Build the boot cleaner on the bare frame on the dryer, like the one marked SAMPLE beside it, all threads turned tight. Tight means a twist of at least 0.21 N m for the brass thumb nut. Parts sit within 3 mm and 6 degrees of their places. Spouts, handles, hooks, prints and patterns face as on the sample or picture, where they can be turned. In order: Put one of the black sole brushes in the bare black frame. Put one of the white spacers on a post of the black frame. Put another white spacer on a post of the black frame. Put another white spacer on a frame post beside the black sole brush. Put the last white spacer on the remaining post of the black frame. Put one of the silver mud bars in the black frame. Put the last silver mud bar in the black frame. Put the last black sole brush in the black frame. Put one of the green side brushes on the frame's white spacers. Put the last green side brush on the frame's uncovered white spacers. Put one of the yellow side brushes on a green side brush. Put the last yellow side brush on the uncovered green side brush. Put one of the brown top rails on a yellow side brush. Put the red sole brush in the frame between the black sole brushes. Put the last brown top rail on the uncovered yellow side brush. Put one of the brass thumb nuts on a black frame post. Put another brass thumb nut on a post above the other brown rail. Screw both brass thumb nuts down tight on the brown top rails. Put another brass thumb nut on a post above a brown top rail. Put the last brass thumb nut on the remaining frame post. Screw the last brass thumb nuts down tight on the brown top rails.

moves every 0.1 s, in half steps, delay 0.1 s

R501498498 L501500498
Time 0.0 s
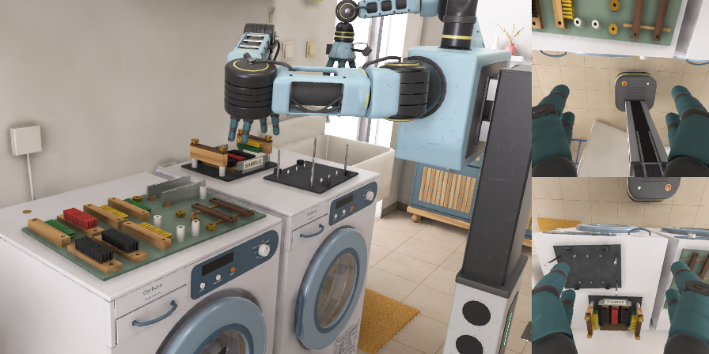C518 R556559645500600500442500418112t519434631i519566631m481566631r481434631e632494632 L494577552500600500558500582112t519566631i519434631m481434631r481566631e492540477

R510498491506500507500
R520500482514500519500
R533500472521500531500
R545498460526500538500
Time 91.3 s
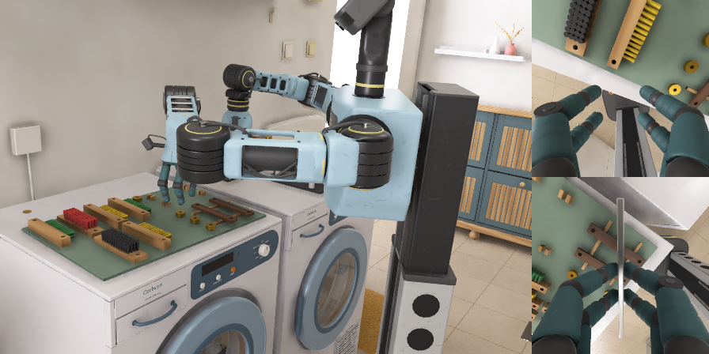C518 R484605595499600501600501493000t519493630i519508631m481508631r481493631e540564645 L452612533500600500527500596043t518529631i519471631m481470631r481530631e474566461

hold
hold
hold
hold
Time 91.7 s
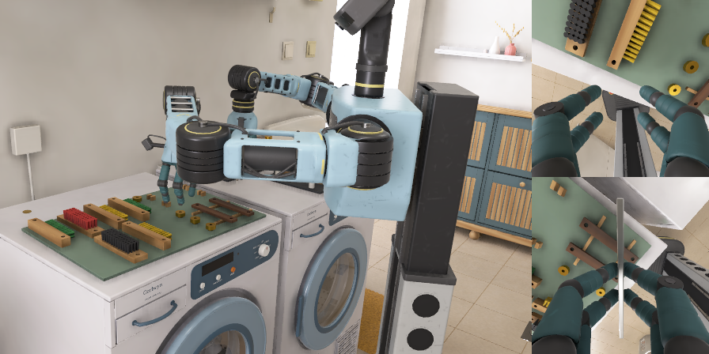C518 R485605594500600500600500495000t519493630i519508631m481508631r481493631e540564645 L452612534500600500527500596043t518529631i519471631m481470631r481530631e474565461

hold
R501498498
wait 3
R503498497 B500499499
B498492490
B494480475
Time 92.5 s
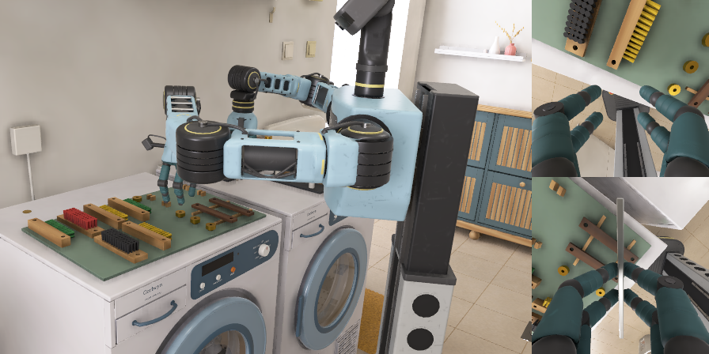C518 R486606595500600500600500494000t519493630i519508631m481508631r481493631e542564646 L452612535501600500528500596043t518529631i519471631m481470631r481530631e474565462

B489466457
B485455444
B483450437
L506498505 B483450438
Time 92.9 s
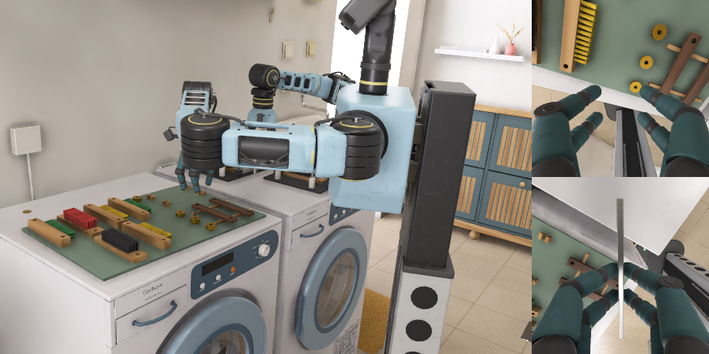C518 R510606627500600500597500478000t519493630i519508631m481508631r481493631e569564664 L467612573500600499544500590043t518529631i519471631m481470631r481530631e474565492

B485457446
B489467459
L494500487502498499500 B494482477
L495500489 B498491488
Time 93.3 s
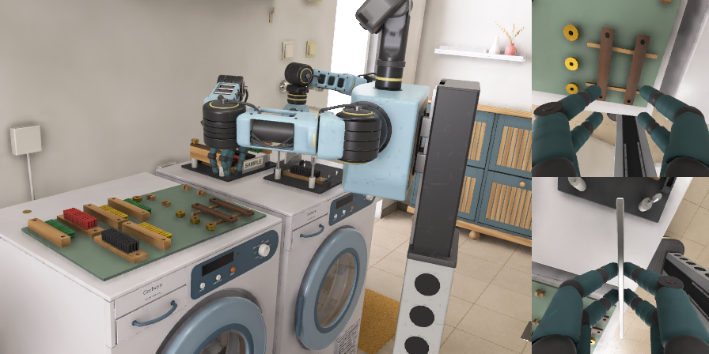C518 R527606643499600500595500468000t519493630i519508631m481508631r481493631e592564676 L478612594500600499553501585043t518529631i519471631m481470631r481530631e478566517

R493496491 B501488484
B501474469
R507500510498500501500 B501460453
B500451443
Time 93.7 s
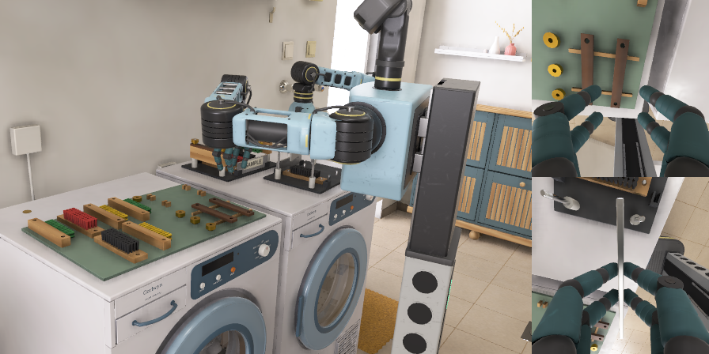C518 R535605653501600501592500461000t519493630i519508631m481508631r481493631e607564684 L483613608501600501558499581043t518529631i519471631m481470631r481530631e480566534

R514500513 B500448439
B500451443
Rt500521488i500464472 B500460453
B500473467
